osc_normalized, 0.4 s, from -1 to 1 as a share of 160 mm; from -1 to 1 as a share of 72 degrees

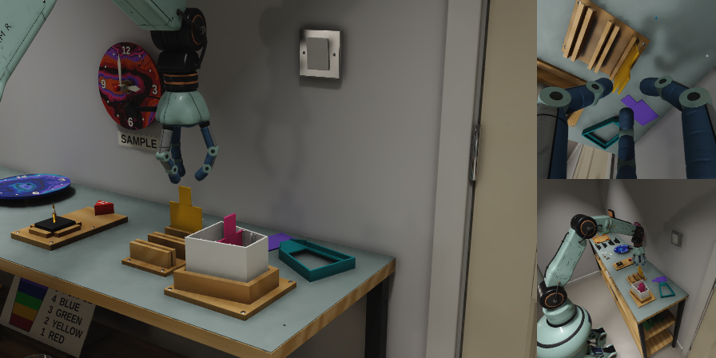R 567 30 148, 0 0 -100, 99 -17 0, 34, tips 0 -25 147, 22 12 146, -22 13 147. Base. Camera -447 -603 472, 87 40 -27, 42 -91 -1

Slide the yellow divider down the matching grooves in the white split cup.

[-0.001, -0.002, -0.166, 0.000, 0.000, -0.006, 0.74, 0.000, 0.030, 0.000, -0.021, -0.011, 0.000, 0.028, -0.010, 0.000, 0.000, 0.000, 0.000]
